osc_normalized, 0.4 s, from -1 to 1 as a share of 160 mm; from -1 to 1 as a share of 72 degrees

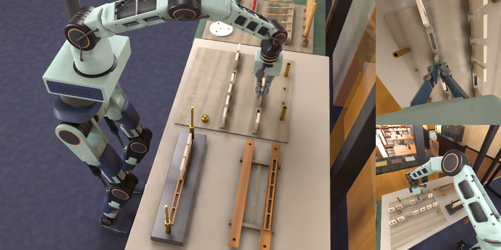R 613 134 68, 0 0 -100, -100 0 0, 7. Base. Camera 565 -934 1145, -14 62 -77, 98 22 0

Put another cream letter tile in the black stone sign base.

[-0.035, -0.059, 0.102, 0.000, 0.000, 0.000, 1.00, 0.000, 0.000, 0.000]
